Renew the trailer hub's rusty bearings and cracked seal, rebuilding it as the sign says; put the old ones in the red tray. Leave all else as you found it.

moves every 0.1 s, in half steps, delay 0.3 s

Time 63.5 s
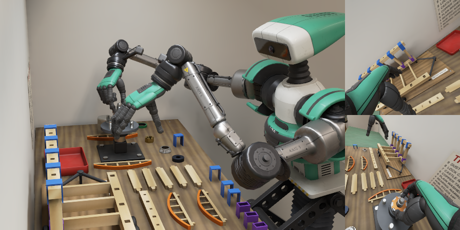C518 R454627663529594482449499414022t516521624i515573625m507544572r490541564l479539558e524612720 L478608561500600500597500526096t515512623i521394624m504394625r487393622l472396602e550618528

R500506500t499496500i500504500r500500501l500500501
R500510500t499490501i500509501m500500501r500500502
Rt499488501i500512501m500500502l500500502
Rt499489500i500510500r500499501
hold
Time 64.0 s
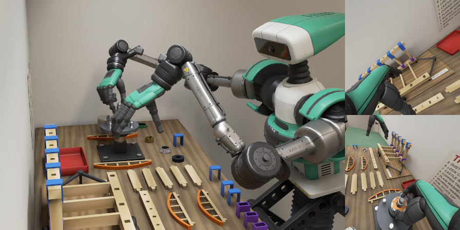C518 R454628663529594482449499414024t516520624i515574625m507544572r490541564l479539558e524612720 L478608561500600500597500526096t515512623i521394624m504394625r487393622l472396602e550618528

Rt500498500i500501500
hold
hold
hold
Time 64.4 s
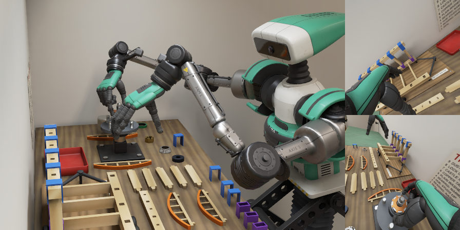C518 R454629663529594482449499414042t515508624i515586625m507544574r490540566l479539560e525612720 L478608561500600500597500526096t515512623i521394624m504394625r487393622l472396602e550618528

hold
hold
hold
R501498499
R501496499
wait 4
